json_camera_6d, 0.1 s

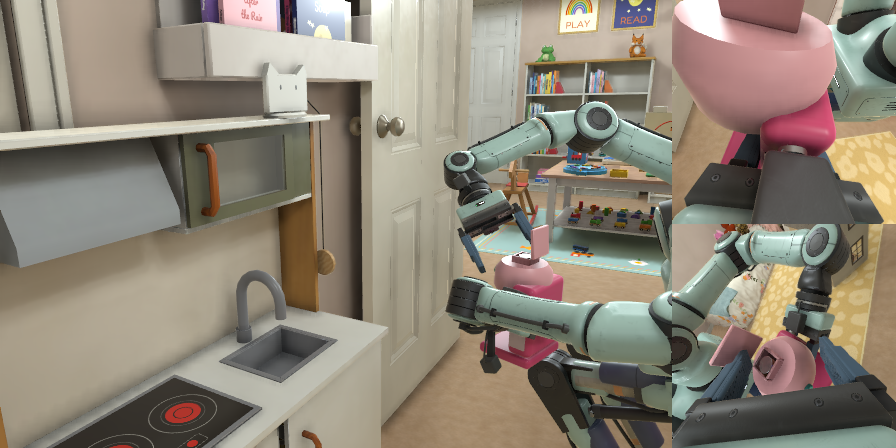R 316 54 975, 24 75 -61, -89 42 16, 94. L 361 186 972, 68 29 67, 65 17 -74, 49. Camera 464, -2 -97 -24
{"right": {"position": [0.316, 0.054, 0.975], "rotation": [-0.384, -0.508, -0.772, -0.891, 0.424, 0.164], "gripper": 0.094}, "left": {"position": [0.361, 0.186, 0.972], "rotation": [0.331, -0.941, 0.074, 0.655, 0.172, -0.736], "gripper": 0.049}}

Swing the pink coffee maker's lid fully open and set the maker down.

{"right": {"position": [0.316, 0.063, 0.976], "rotation": [-0.389, -0.509, -0.768, -0.890, 0.423, 0.171], "gripper": 0.094}, "left": {"position": [0.361, 0.185, 0.972], "rotation": [0.328, -0.942, 0.075, 0.656, 0.170, -0.735], "gripper": 0.039}}
